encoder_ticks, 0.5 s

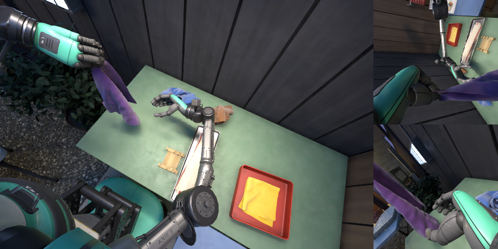R joints 60 31 -63 55 142 -71 -17, 522 -54 945, -63 73 -27, 76 65 -1, 45, tips 15 17 124, 21 77 125, 4 77 126, -13 78 121, -28 80 109. L joints 70 50 -38 121 87 -70 -49, 466 77 1183, 65 -14 -75, 15 99 -5, 0, tips 12 -43 125, 18 -51 126, 3 -50 127, -13 -47 121, -27 -49 109. Torso joints 286. Base. Camera 238 -305 1560, 41 15 -90, 45 -89 5
2726,2400,1328,2670,3664,1240,1849,45,15,17,124,21,77,125,4,77,126,-13,78,121,-28,80,109,2840,2619,1618,3429,3043,1247,1495,0,12,-43,125,18,-51,126,3,-50,127,-13,-47,121,-27,-49,109,286,0,0,2048

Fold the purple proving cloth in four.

2722,2368,1333,2643,3661,1262,1847,47,15,16,124,21,77,125,4,78,126,-13,79,121,-28,81,109,2819,2611,1646,3381,3165,1224,1331,0,18,-69,114,20,-36,119,4,-41,121,-13,-47,121,-27,-49,109,286,0,0,2048
